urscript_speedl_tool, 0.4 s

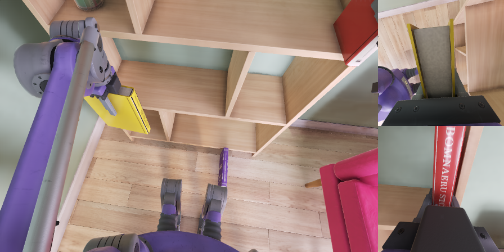R 416 234 392, 14 3 99, 99 0 -14, 32. L -226 481 301, -7 100 1, 22 0 97, 32. Head 8 64. Camera 1269, 0 90 44, 100 0 0

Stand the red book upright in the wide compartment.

speedl(in_tool([-0.004, 0.001, -0.001, 0.00, -0.02, 0.00]), a=5) # right
rq_move(121) # right
speedl(in_tool([0.000, 0.000, 0.000, 0.00, 0.00, 0.00]), a=5) # left
rq_move(255) # left
set_head([0.00, 0.00])
